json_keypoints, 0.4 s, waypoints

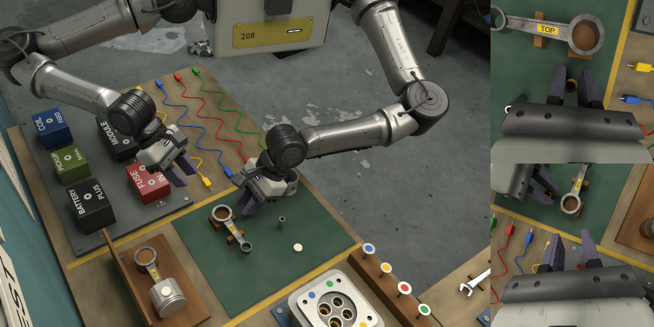R 408 -282 113, 45 50 -74, 74 -67 0, 29. L 456 -153 31, 16 -49 -86, -95 -30 0, 22. Base. Camera 1018 -331 852, -63 19 -75, 24 97 4
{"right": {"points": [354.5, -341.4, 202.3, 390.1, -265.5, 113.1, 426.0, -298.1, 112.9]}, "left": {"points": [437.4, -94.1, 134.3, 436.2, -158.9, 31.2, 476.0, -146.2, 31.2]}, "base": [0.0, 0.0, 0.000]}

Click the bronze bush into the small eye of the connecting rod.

{"right": {"points": [386.7, -305.8, 186.3, 422.3, -229.9, 97.1, 458.2, -262.5, 96.9]}, "left": {"points": [490.0, -105.1, 175.0, 491.0, -167.3, 71.9, 510.7, -163.7, 71.9]}, "base": [-0.1, -0.1, 0.000]}
